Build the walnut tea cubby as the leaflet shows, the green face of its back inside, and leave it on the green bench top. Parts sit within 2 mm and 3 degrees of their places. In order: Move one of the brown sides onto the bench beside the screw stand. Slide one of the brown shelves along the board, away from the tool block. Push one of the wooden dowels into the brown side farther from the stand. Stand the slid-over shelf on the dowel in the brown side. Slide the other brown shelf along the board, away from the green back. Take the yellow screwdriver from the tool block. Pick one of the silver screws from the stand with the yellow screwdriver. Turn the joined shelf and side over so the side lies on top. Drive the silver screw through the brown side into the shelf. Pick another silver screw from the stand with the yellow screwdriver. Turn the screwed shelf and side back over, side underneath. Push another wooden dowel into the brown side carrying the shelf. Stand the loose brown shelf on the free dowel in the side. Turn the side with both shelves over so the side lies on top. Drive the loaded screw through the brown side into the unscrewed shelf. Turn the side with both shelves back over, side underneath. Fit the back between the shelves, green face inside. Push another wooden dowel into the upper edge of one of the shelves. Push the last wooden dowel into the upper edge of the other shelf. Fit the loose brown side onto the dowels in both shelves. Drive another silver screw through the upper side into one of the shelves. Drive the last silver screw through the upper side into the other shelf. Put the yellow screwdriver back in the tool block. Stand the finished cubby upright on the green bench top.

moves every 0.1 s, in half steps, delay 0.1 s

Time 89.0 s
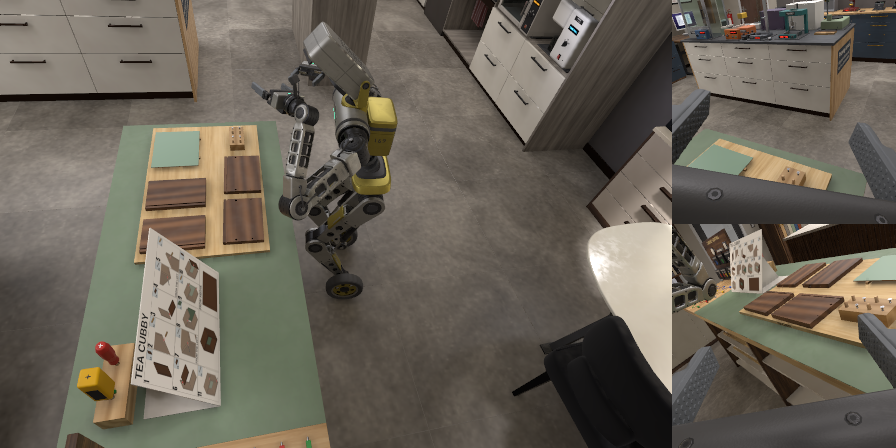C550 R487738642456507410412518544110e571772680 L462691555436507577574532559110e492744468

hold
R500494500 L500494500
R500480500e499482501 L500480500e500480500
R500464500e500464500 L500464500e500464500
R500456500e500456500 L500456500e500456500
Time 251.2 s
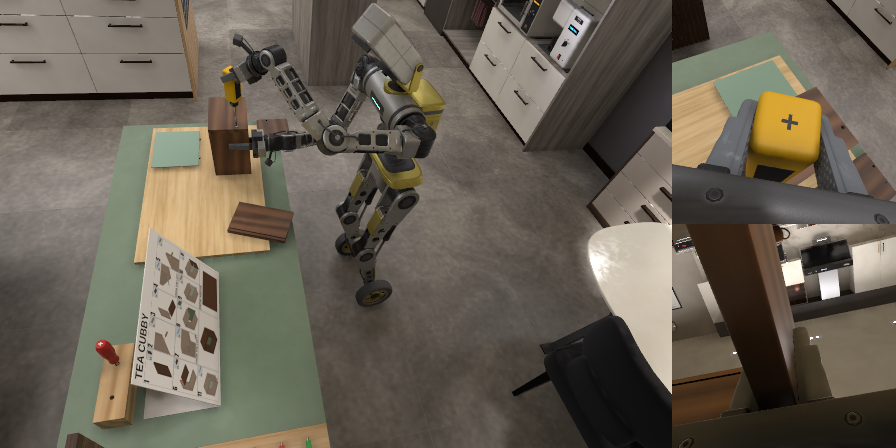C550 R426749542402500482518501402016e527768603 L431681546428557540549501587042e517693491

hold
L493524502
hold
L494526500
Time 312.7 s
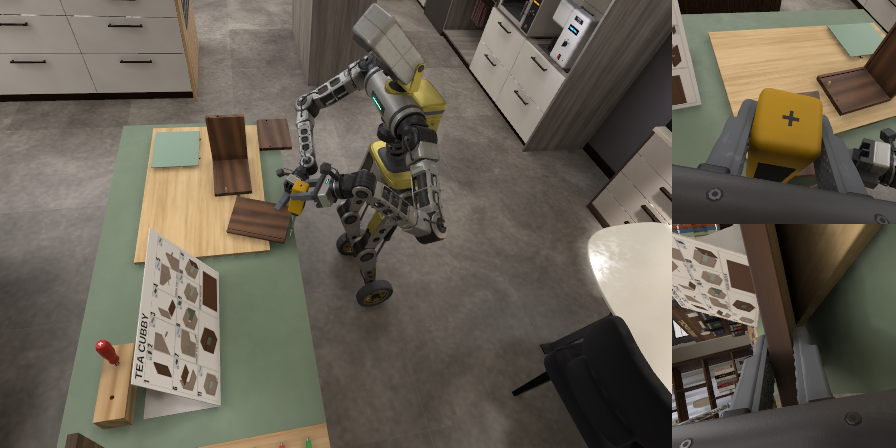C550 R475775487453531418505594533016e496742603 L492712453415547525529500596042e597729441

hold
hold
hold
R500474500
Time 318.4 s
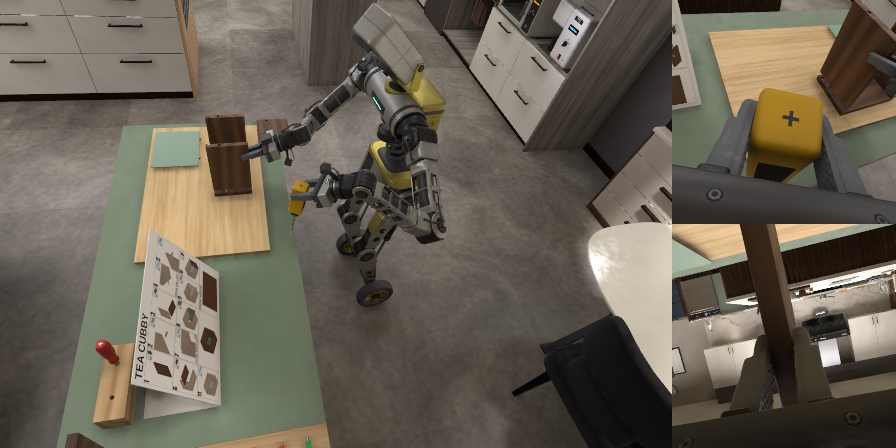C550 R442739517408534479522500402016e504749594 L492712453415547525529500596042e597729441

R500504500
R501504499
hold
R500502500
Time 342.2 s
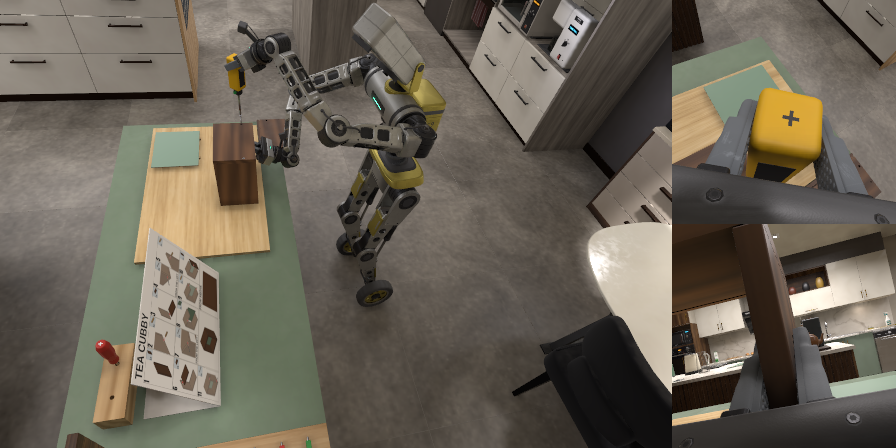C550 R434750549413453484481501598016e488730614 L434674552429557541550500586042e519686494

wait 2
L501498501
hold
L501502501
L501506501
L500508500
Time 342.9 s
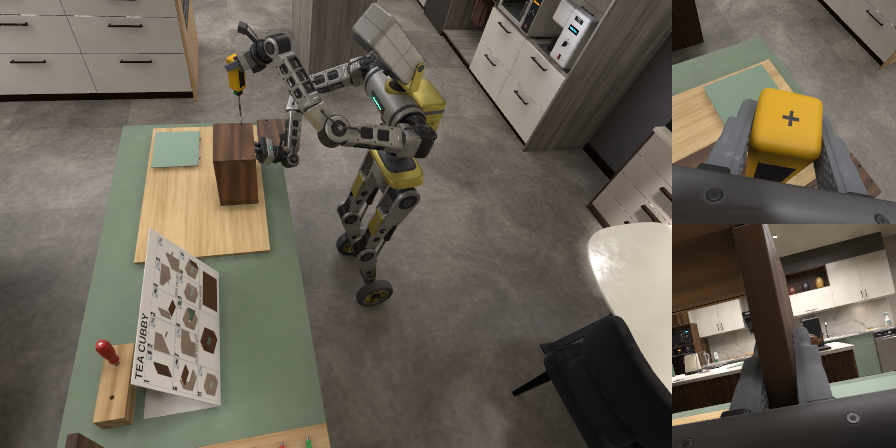C550 R434750549413453484481501598016e488730614 L434675552429557541550500586042e518686494

L501506499
L503504500
hold
hold
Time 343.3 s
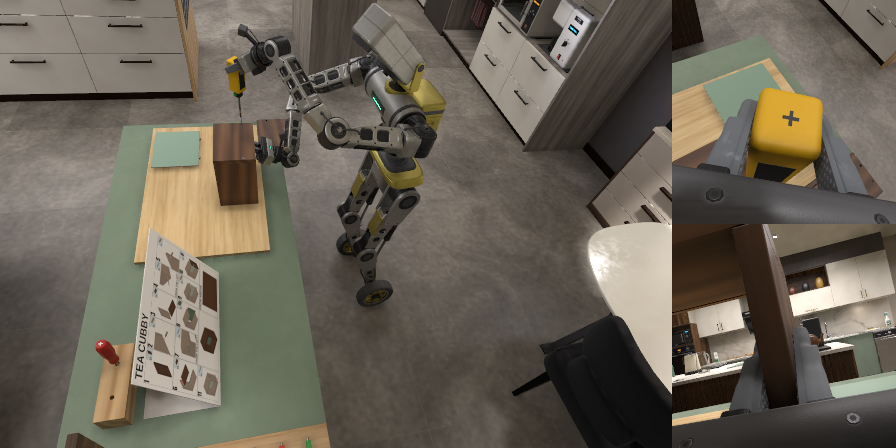C550 R434750549413453484481501598016e488730614 L434676552429557541550500586042e518688493

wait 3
L501502501
L500508500
L500512500
L501510499
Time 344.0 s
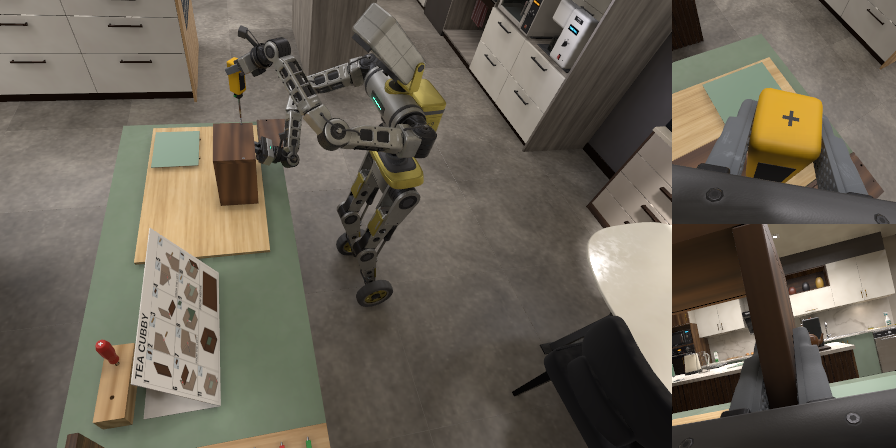C550 R434750549413453484481501598016e488730614 L434678552429557541550500586042e518688493

L503508500
L501508501
hold
hold
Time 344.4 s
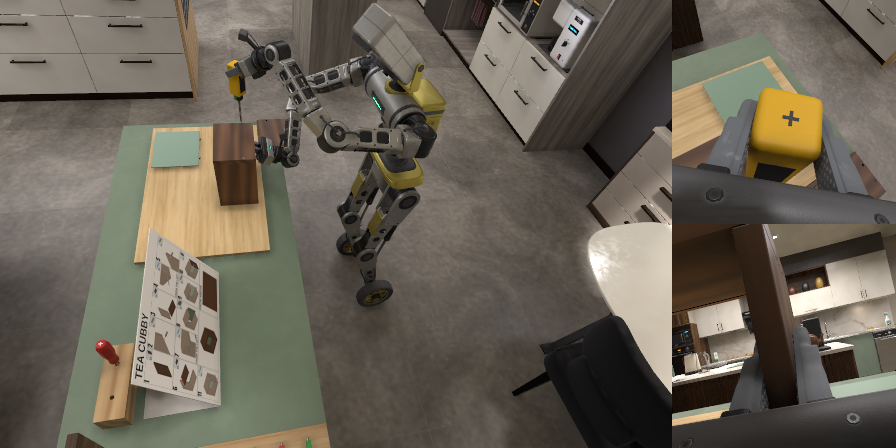C550 R434750549413453484481501598016e488730614 L434680552429557541550500586042e518690492

hold
hold
L500506500
L500510500
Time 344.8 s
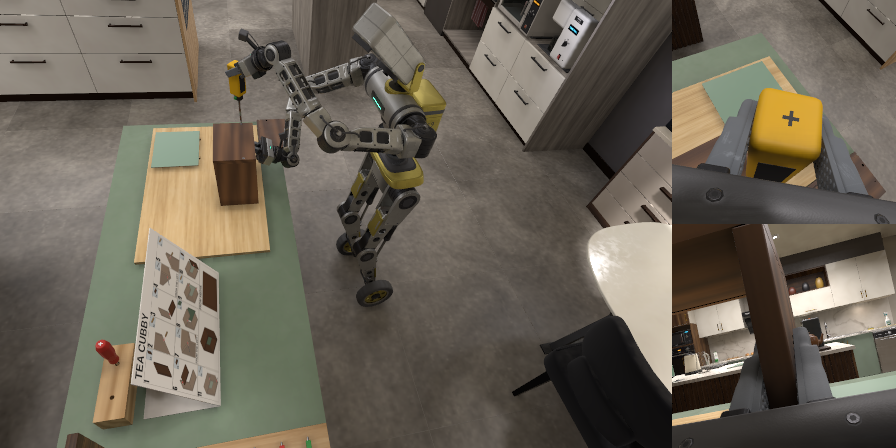C550 R434750549413453484481501598016e488730614 L434680552429556541550500586042e518690492

L497516500
L496522502
L496524502
hold
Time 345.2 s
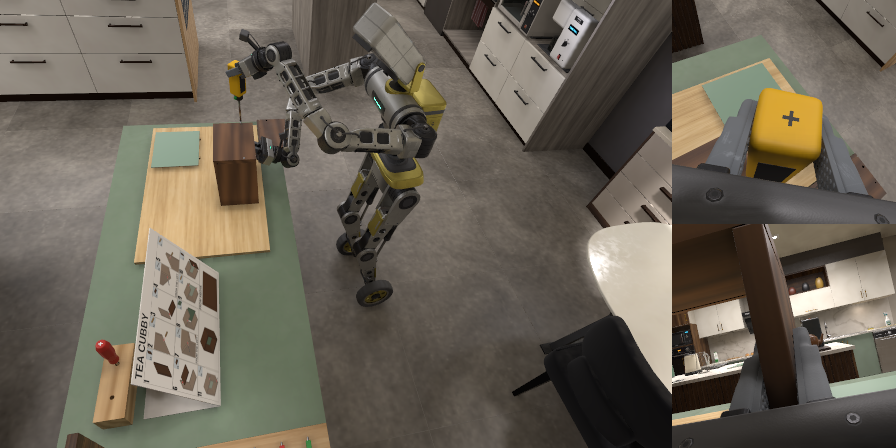C550 R434750549413453484481501598016e488730614 L434680552428556541550501586042e518691491

L494524500
L494524500
hold
L494524500
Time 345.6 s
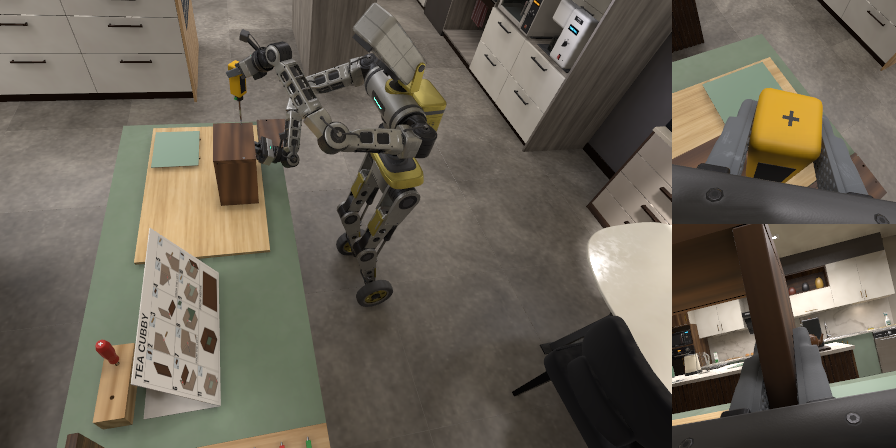C550 R434750549413453484481501598016e488730614 L434680552428556541550501587042e518691491

hold
L493524502
hold
hold
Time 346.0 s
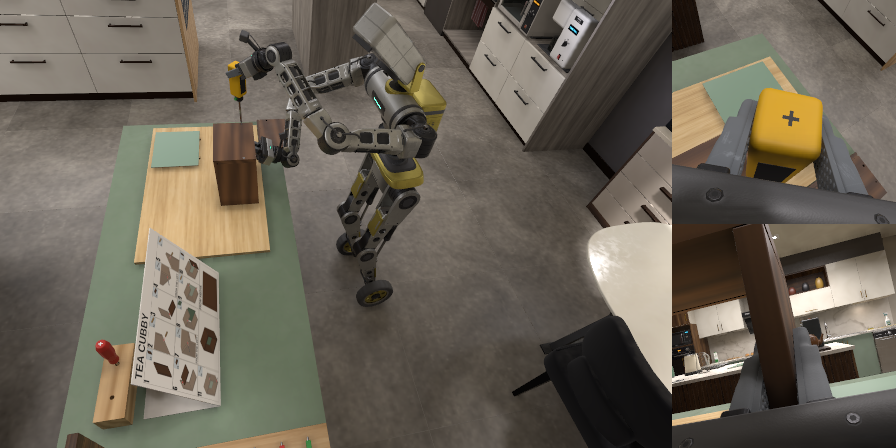C550 R434750549413453484481501598016e488730614 L434680552428556541550500587042e518691491

L496522502
L496522502
hold
hold
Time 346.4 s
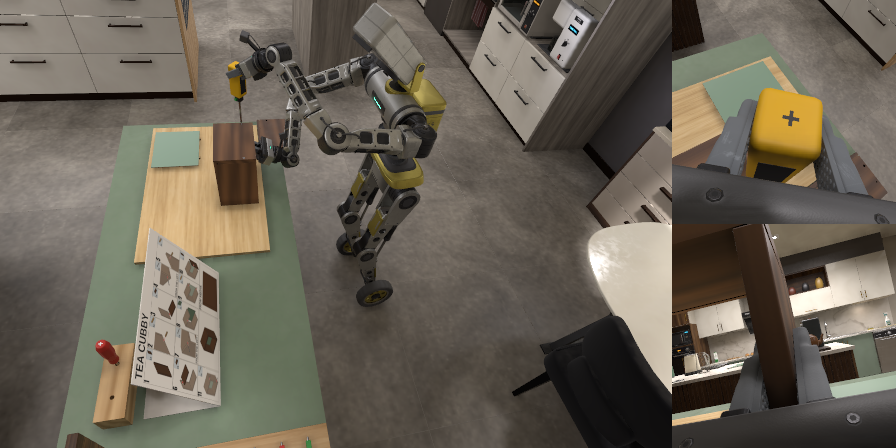C550 R434750549413453484481501598016e488730614 L434681552428556541550501587042e518691491

R500498500 L496522502
hold
hold
L493522502
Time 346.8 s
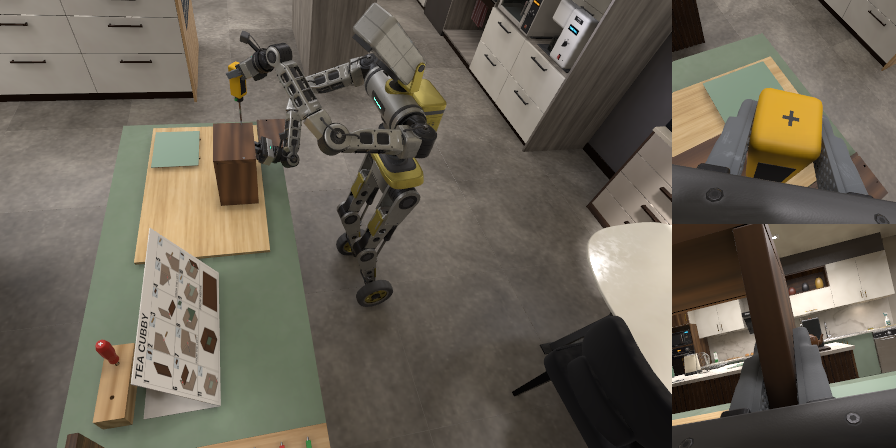C550 R434750549413453484481501598016e488730614 L434681552428556541550501587042e518692491

hold
hold
L496522502
hold
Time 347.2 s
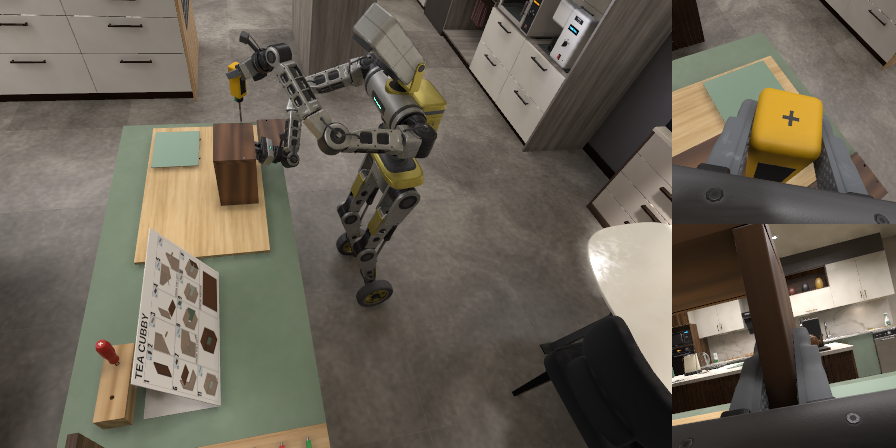C550 R434750549413453484481501598016e488730614 L434681552428556541550501587042e518692491

hold
hold
L496522502
hold
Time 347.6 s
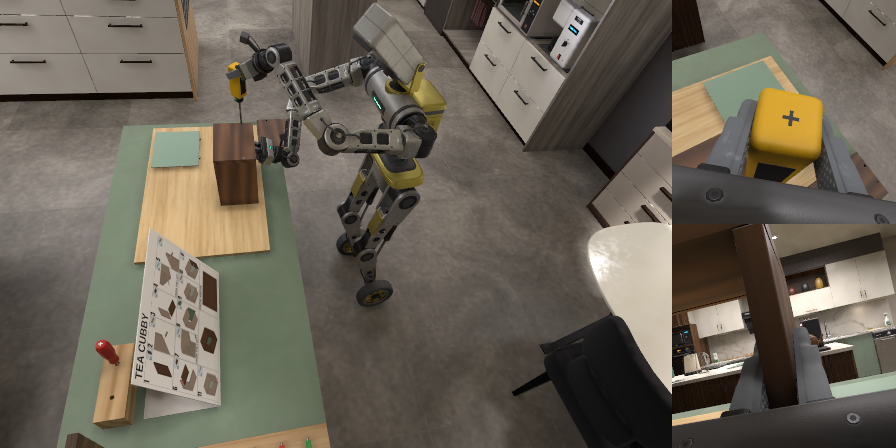C550 R434750549413453484481501598016e488730614 L434681552428556541550501587042e518692491

hold
hold
L496522502
hold
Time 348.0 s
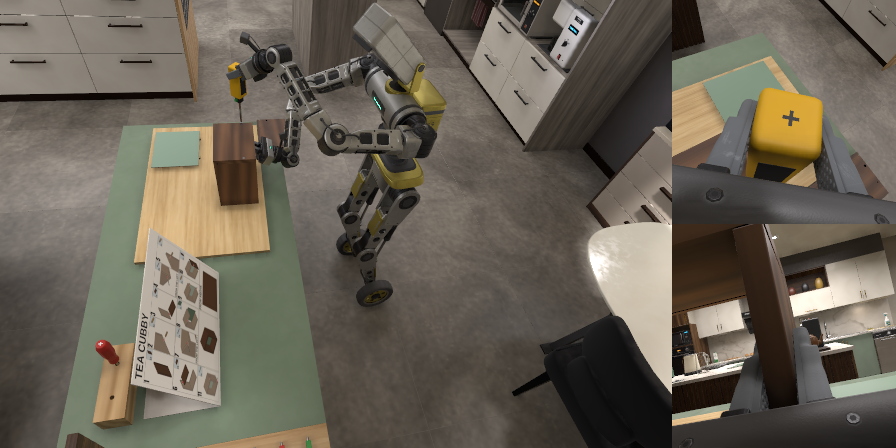C550 R434750549413453484481501598016e488730614 L434681552428556541550501587042e518692491

hold
L494522503
hold
L496522502
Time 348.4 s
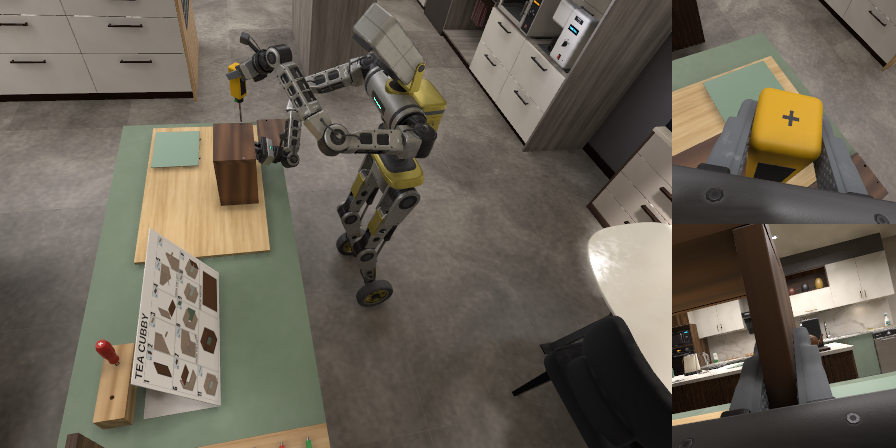C550 R434750549413453484481501598016e488730613 L434682552428556541550501587042e518692491

L496522502
hold
L496524502
hold
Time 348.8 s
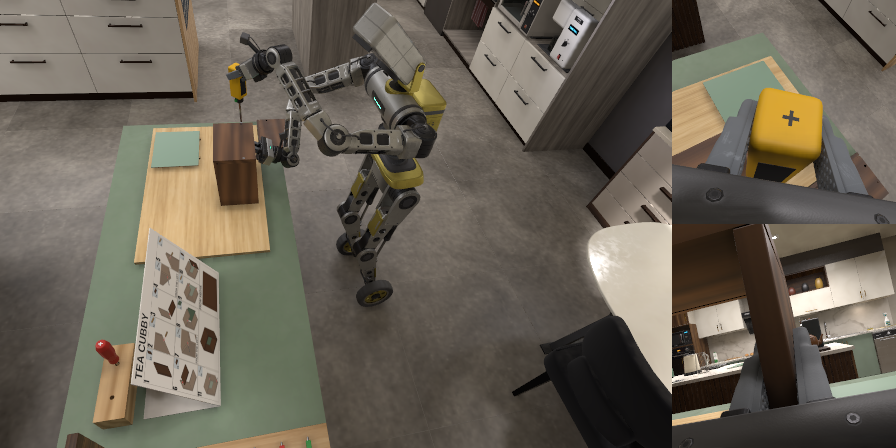C550 R434750549413453484481501598016e488730613 L434682552428556541550501587042e518692491

hold
hold
hold
L494524503
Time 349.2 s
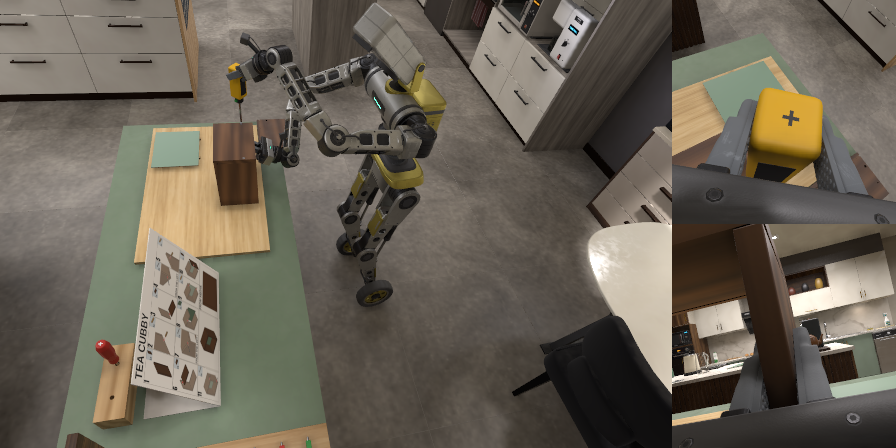C550 R434750549413453484481501598016e488730613 L434682552428556541550501587042e518693490

hold
hold
L496524502
L496524502
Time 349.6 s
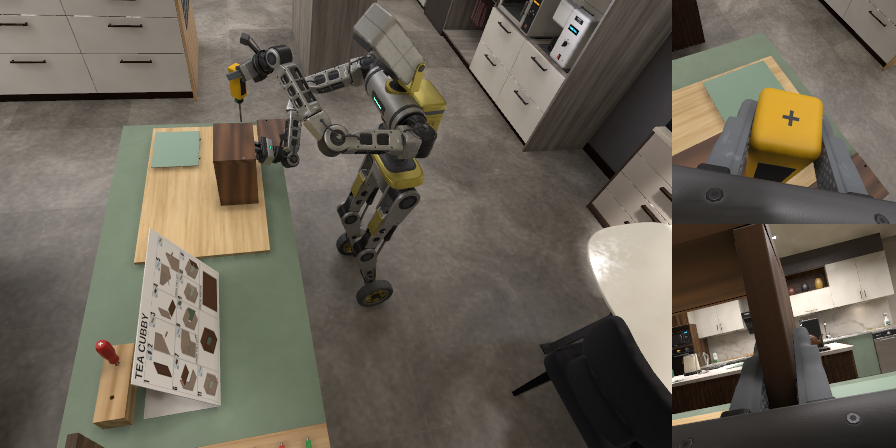C550 R434750549413453484481501598016e488730613 L434682552428556541550501587042e518693490

hold
hold
L496524502
hold
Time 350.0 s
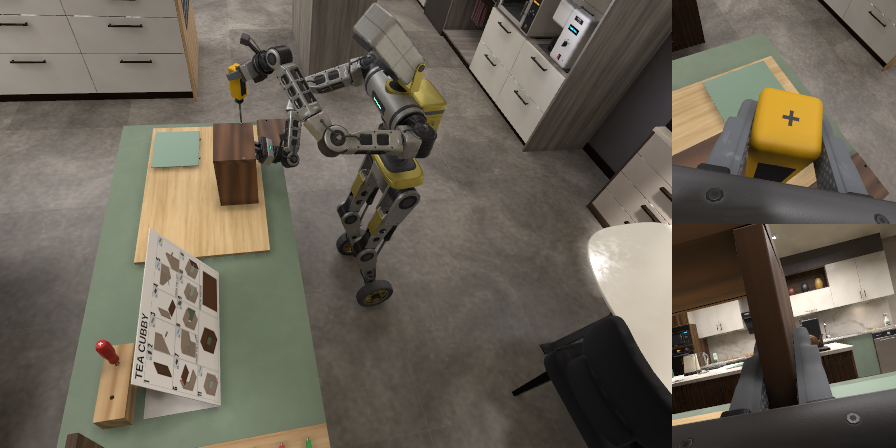C550 R434750549413453484481501598016e488730613 L435682552428556541550501587042e518693490

L496524502
L494526503
hold
hold
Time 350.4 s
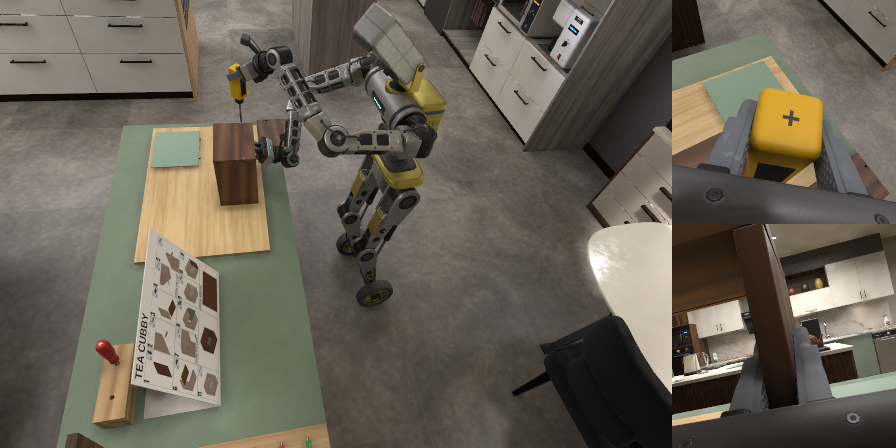C550 R434750549413453484482501598016e488730613 L435682552428556541550501587042e518693490

hold
L496526502
hold
hold
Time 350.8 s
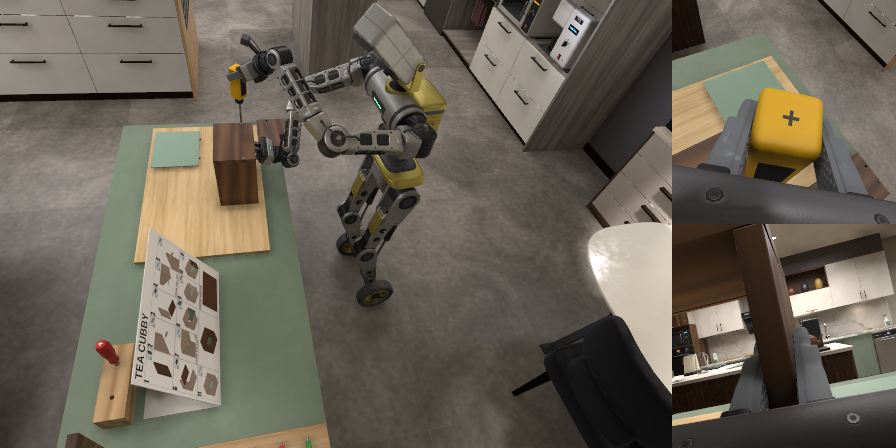C550 R434750549413453484482501598016e488730613 L435683552428555541550501587042e518693490

hold
hold
hold
hold
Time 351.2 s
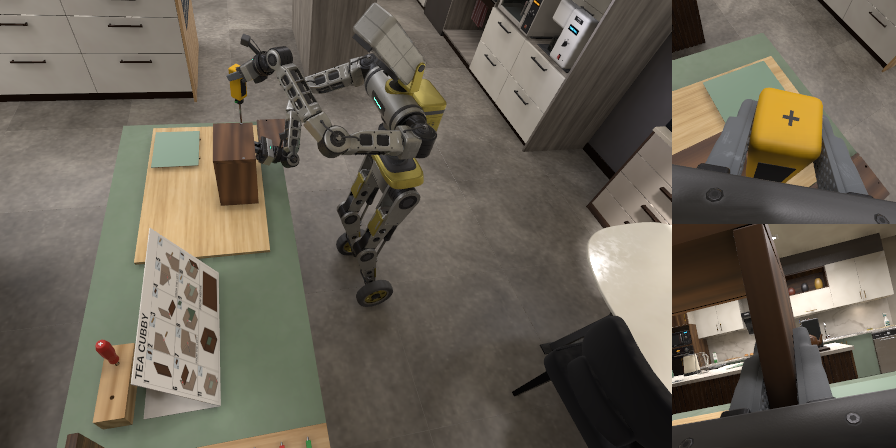C550 R434750549413453484482501598016e488730613 L435683552428555541549501587042e518693490

hold
hold
hold
hold
